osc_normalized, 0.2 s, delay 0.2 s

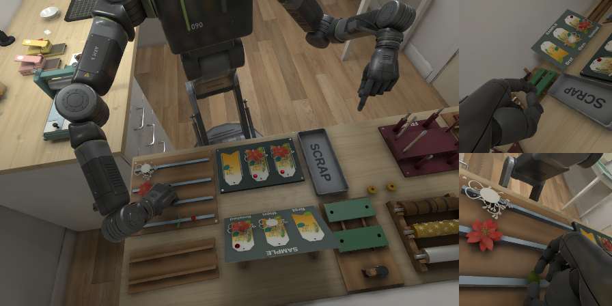R 469 -296 19, -3 2 -100, -81 58 4, 5, tips 17 32 106, 18 60 107, 7 43 68, -10 41 61, -21 40 55. L 392 383 162, 23 -16 -96, -80 54 -28, 0, tips 33 -78 94, 29 -110 122, 6 -40 64, -10 -38 59, -22 -38 55. Base. Camera 786 -104 747, -50 6 -86, 28 96 -9

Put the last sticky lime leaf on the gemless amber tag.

[-0.096, 0.236, 0.046, -0.013, -0.014, -0.271, 0.95, 0.000, 0.000, 0.000, 0.000, 0.000, 0.000, 0.000, 0.000, 0.000, 0.000, 0.000, 0.000, 0.000, 0.000, 0.000, 0.000, 0.000, 0.000, 0.000, 0.000, 0.000, 1.00, 0.000, 0.000, 0.000, 0.000, 0.000, 0.000, 0.000, 0.000, 0.000, 0.000, 0.000, 0.000, 0.000, 0.000, 0.000, 0.000, 0.000, 0.000]
